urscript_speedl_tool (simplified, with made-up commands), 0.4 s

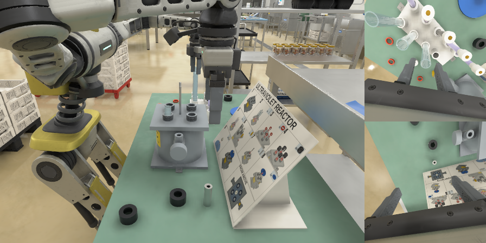R 63 192 452, 0 100 0, 3 0 100, 110. L 67 305 1148, 0 100 0, 48 0 -88, 42. Base. Camera 523, 0 45 89, 100 -1 0

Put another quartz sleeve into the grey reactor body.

right: speedl(in_tool([0.000, 0.000, 0.000, 0.00, 0.00, 0.00]), a=5)
right: rq_move(0)
left: speedl(in_tool([0.001, -0.001, 0.044, 0.00, 0.00, 0.00]), a=5)
left: rq_move(158)
set_base([0.000, 0.000, 0.000])
